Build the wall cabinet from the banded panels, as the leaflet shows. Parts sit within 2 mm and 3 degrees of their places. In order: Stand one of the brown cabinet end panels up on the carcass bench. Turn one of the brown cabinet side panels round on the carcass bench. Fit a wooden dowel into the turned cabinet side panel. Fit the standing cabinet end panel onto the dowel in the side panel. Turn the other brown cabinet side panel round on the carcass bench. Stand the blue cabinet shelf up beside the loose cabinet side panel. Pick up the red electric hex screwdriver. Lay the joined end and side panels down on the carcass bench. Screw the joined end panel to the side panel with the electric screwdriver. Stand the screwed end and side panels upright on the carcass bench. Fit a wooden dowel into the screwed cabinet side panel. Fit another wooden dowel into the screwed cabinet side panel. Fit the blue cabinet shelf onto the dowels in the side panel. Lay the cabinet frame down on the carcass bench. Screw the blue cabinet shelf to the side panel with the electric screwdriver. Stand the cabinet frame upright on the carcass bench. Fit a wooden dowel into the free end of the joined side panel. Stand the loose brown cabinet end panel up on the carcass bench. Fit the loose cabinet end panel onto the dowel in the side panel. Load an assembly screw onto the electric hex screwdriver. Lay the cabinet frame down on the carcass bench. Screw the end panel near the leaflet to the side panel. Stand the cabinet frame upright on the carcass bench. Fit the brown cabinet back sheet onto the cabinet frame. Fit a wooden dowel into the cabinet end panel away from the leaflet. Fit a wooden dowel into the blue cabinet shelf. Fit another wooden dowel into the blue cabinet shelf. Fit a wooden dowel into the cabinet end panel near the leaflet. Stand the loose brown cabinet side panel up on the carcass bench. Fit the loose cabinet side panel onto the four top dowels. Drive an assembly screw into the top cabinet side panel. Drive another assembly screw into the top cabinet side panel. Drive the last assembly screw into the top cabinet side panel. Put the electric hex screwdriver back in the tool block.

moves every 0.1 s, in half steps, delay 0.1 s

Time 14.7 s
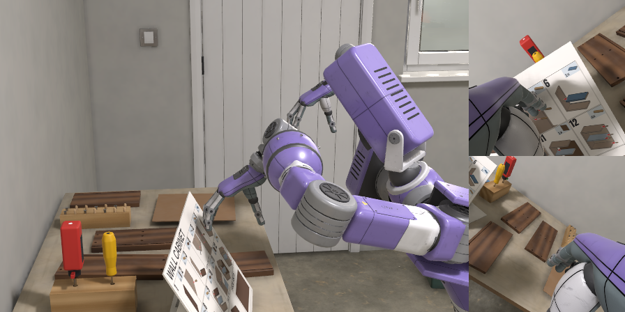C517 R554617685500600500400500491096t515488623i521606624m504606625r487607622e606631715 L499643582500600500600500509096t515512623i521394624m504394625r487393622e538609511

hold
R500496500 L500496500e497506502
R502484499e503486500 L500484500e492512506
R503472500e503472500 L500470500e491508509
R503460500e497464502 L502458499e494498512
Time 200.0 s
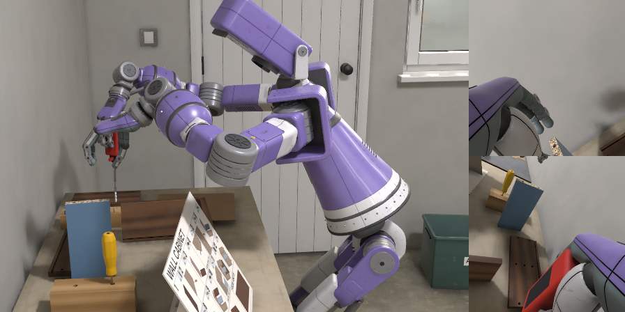C517 R410633715500600495463496407036t513521624i518571625m502573625r486565621e480611762 L419620624475597498597525505039t515480625i521426626m504426626r488426622e498602566

R559470492501468515500 L490518554498532495500
R563470492501466515500 L491520557496534494500
R563468492500464517500 L491520558496534494500
R563468492500464517500 L490520560496536494500
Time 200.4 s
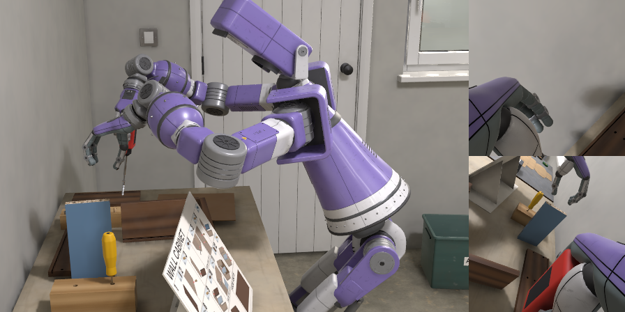C517 R422627713489599495486494401036t513521624i518571625m502573625r486565621e485613770 L417624636480598501596520480042t515482625i521425626m504425626r488425622e492603569

R561470491501466515500 L489520558498534495500
R562470489501466515500 L489520558498534495500
R563468492501466515500 L489520558496534494500
R562470494501466515500 L489520556496534494500
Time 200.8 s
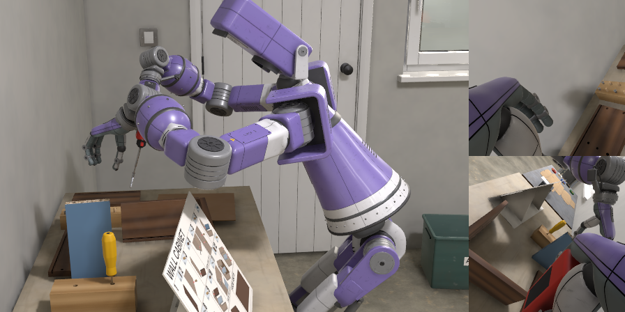C517 R436621711478597491514494401036t513521624i518571625m502573625r486565621e488614775 L415629649485599503588515455042t515482625i521425626m504425626r488425622e485606575

R560470493500466517500e511494517 L491520558498534495500e468504533
R561468491500466517500 L490520560498534495500e464500538
R560468493501468515500 L489518558498534495500
R550476493502472511500 L489520558496534494500
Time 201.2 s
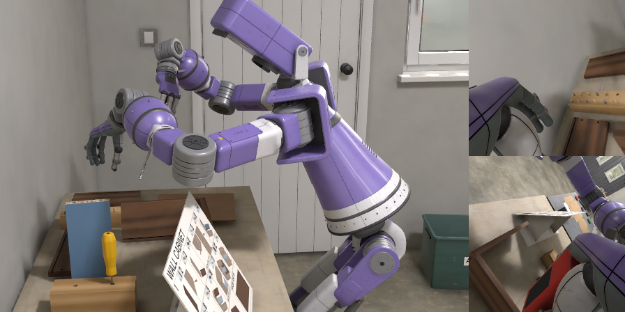C517 R449614709468594485538498408036t513521624i518571625m502573625r486565621e491613778 L413633662490599503574510433042t515482625i521425626m504425626r488425622e477607583

R534482494501480509500 L491522558496534494500
R516490498 L489520558496532494500
L489520558496532494500
L491520558498534495500
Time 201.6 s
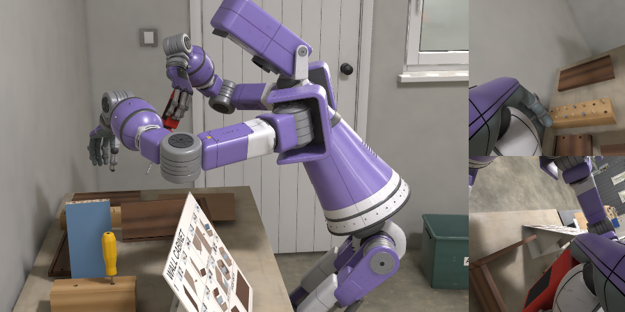C517 R455611708465592482549502413036t513521624i518571625m502573625r486565621e491613779 L411638675496600502555504416042t515482625i521425626m504425626r488425622e469609594

L491520557498532495500
R500498500500498500500 L491516546497526497500
L495510530499518497500
L499504515
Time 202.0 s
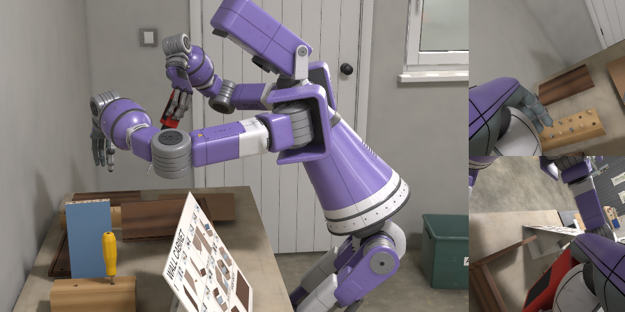C517 R455611708466592482550501413036t513521624i518571625m502573625r486565621e491613779 L409641686500600500535500406042t515482625i521425626m504425626r488425622e462610607

L499500504500502500500
L500500500
hold
hold
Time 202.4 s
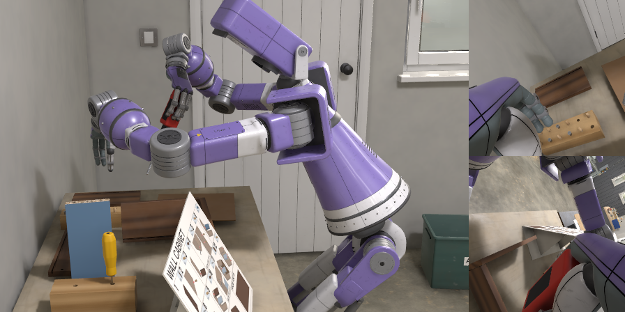C517 R455611708466592482550501413036t513521624i518571625m502573625r486565621e491613779 L409642687500600500533500406042t515482625i521425626m504425626r488425622e462611610

hold
B497501498
B489504493
B478509487
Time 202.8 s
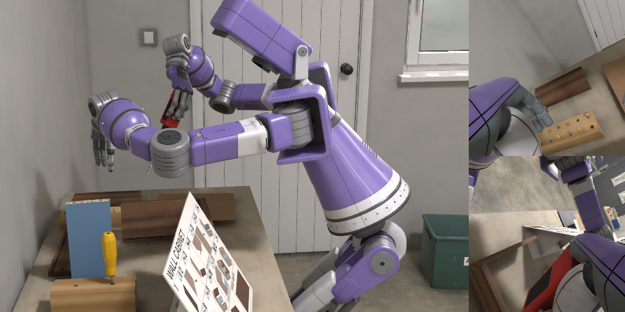C517 R455611708466592482549501413036t513521624i518571625m502573625r486565621e492613779 L409642688500600500532500405042t515482625i521425626m504425626r488425622e462611610

B466514480
B456518474
B450520469
B446522467
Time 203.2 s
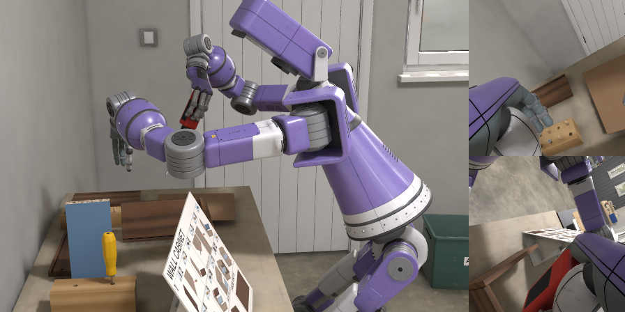C517 R473611706464592484543501410036t513521624i518571625m502573625r486565621e510613775 L425642688500600500526500403042t515482625i521425626m504425626r488425622e471611608

B442524465
B443524465
B445523466
B450521469
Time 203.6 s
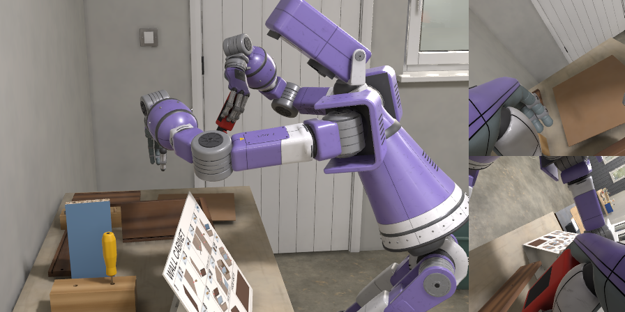C517 R499611700463592488533501406036t513521624i518571625m502573625r486565621e543613765 L450642687500600500516500401042t515482625i521425626m504425626r488425622e486611603

B456518473
B465515478
B476510485
B486505491
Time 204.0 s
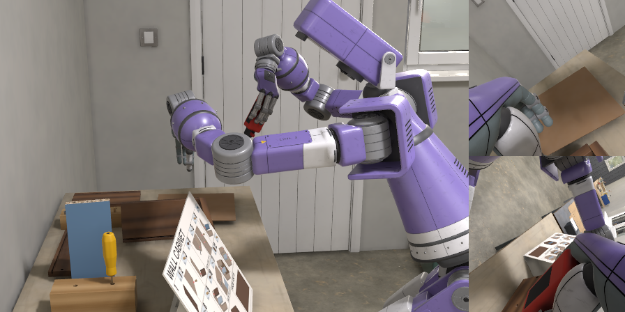C517 R518611694462592491526502403036t513521624i518571625m502573625r486565621e568613754 L468641685500600500508500400042t515482625i521425626m504425626r488425622e498611598

hold
hold
R498500502
hold
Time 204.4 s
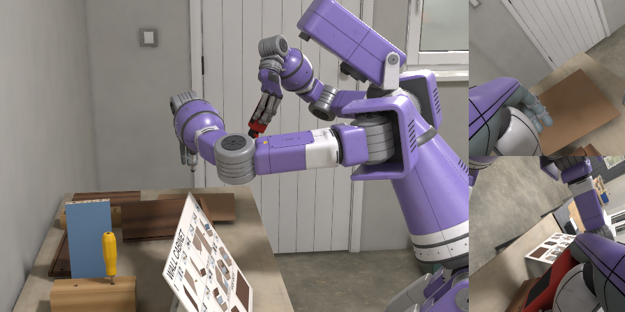C517 R519611694462592491525501403036t513521624i518571625m502573625r486565621e573613752 L469642686500600500507500400042t515482625i521425626m504425626r488425622e500611597

hold
hold
hold
R498520502 L498516502
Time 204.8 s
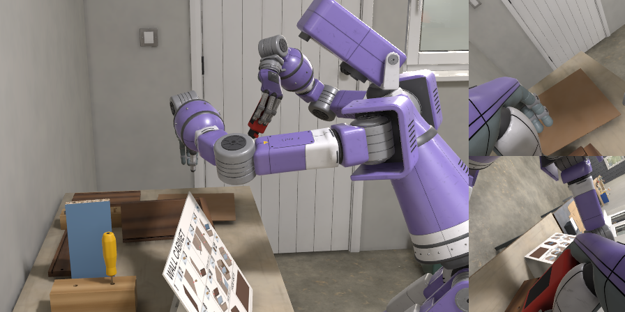C517 R519611694462592491525501403036t513521624i518571625m502573625r486565621e573613752 L469642686500600500507500400042t515482625i521425626m504425626r488425622e500611597

R494542503 L496534502
R489562505 L494552503
R485568505500500502500 L491562505
R484558502 L496566504
